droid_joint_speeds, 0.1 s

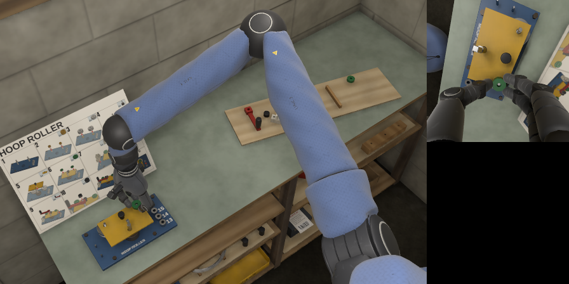R joints -39 112 26 112 -70 10 167, 610 -582 82, 0 0 -100, 76 -65 0, 19, tips 0 -21 176, 15 20 178, -15 20 177. Torso joints 563. Base. Camera 376 228 1407, 0 -62 -79, -100 2 -2

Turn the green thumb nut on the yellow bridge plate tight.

[0.04, 0.02, -0.08, -0.03, 0.04, 0.07, -1.13, 0.87, 0.000, -0.022, 0.000, 0.000, 0.021, 0.000, 0.000, 0.021, 0.000, 0.002, 0.000, 0.000, 0.00]
